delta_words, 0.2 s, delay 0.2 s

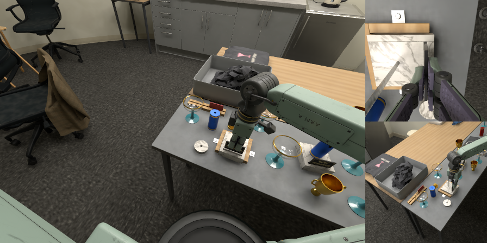R 193 492 335, 0 100 -1, -43 -1 -90, 3. Base. Camera 1338, 0 74 67, 100 0 0

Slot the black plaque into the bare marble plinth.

R down 19 tipaway 0 close 3 B500500500
